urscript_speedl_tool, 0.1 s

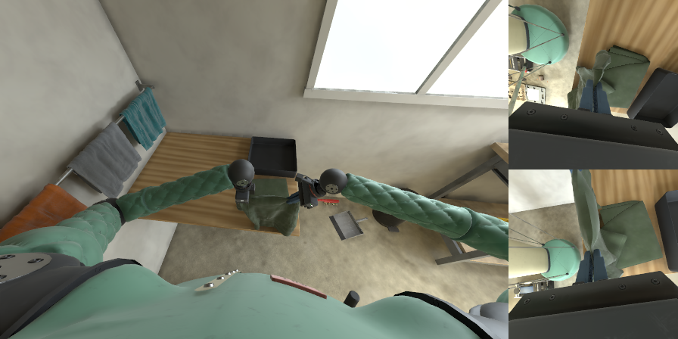R 150 653 342, -57 82 8, 5 -6 100, 5. L -43 655 349, 0 100 6, 5 -6 100, 4. Base. Head 6 52. Camera 1686, 0 79 62, 100 0 0

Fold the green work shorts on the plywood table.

speedl(in_tool([0.018, -0.068, -0.041, -0.11, -0.02, 0.15]), a=5) # right
rq_move(255) # right
speedl(in_tool([0.002, -0.045, -0.034, 0.00, -0.02, 0.16]), a=5) # left
rq_move(241) # left
set_base([0.000, 0.000, 0.00])
set_head([0.00, 0.00])
